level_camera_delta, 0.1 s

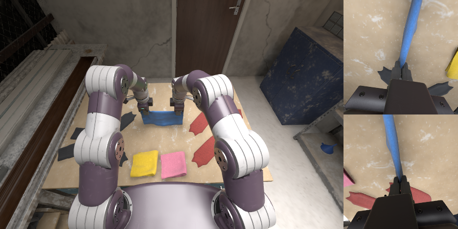R 37 653 525, 0 100 10, 0 -10 100, 7. L -143 654 527, 1 99 10, 1 10 -99, 6. Base. Head 0 52. Camera 1599, 0 79 62, 100 0 0

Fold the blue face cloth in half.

R500500500500500500501 L500500500500500500499 B500500500
